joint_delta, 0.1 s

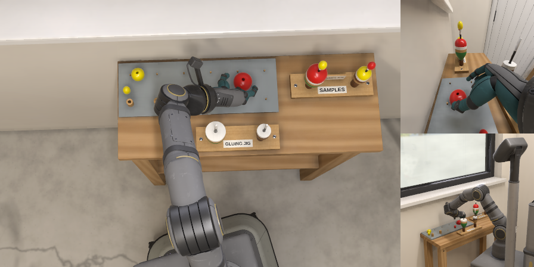R joints -7 29 -10 100 122 -64 -3, 513 -176 62, 52 -44 -73, -65 -76 0, 40, tips 13 3 104, 12 75 105, 5 37 62. Torso joints 443. Camera 187 6 1318, 18 -5 -98, -27 -96 -1

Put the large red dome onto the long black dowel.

R504526497499492522520500t500500500i500500500m500500500
